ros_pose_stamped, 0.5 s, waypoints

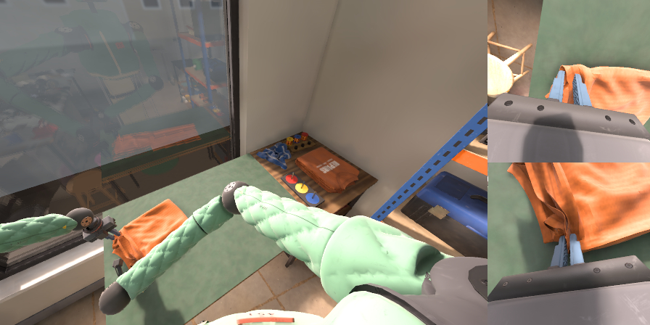R 456 387 22, 62 9 -78, 45 -86 26, 7. L 632 540 28, 8 -14 -99, 45 -88 16, 17. Base. Head -12 43. Camera 144 -6 880, 71 -15 -69, -20 -98 1
right_pose: {position: {x: 0.4561, y: 0.3867, z: 0.0223}, orientation: {x: 0.905, y: 0.264, z: 0.330, w: 0.049}}
right_gripper: {position: 0.0068}
left_pose: {position: {x: 0.6315, y: 0.5400, z: 0.0281}, orientation: {x: 0.968, y: 0.236, z: 0.020, w: 0.080}}
left_gripper: {position: 0.0173}
base: {forward: 0.0000, left: 0.0000, turn_left: 0.000}
head: {pan: -0.203, tilt: 0.751}

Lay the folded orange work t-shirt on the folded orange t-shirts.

right_pose: {position: {x: 0.4563, y: 0.3864, z: 0.0210}, orientation: {x: 0.905, y: 0.264, z: 0.329, w: 0.049}}
right_gripper: {position: 0.0046}
left_pose: {position: {x: 0.6353, y: 0.5337, z: 0.0280}, orientation: {x: 0.963, y: 0.235, z: 0.031, w: 0.125}}
left_gripper: {position: 0.0016}
head: {pan: -0.205, tilt: 0.751}
